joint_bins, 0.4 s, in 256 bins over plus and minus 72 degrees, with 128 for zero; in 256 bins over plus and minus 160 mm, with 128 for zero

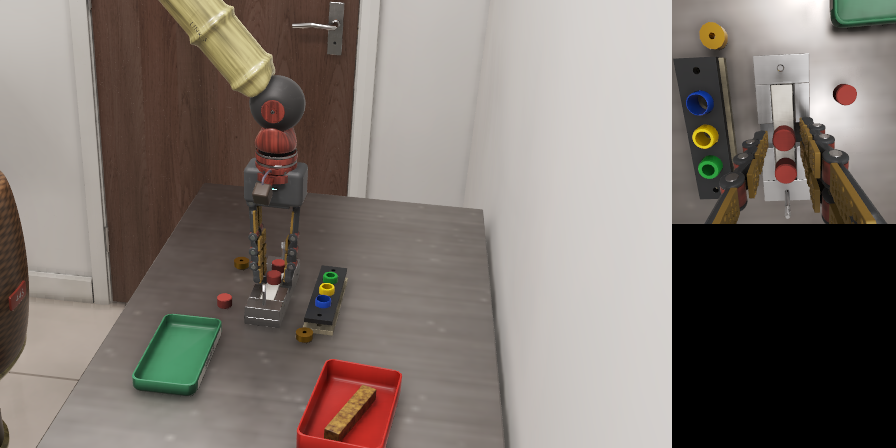R joints 2 25 31 82 0 42 -88, 650 -16 59, 0 0 -100, -100 6 -1, 34. Torso joints 243. Camera 821 -1220 747, -6 89 -45, 99 9 5

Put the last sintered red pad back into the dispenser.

128 123 127 131 128 132 128 65 128
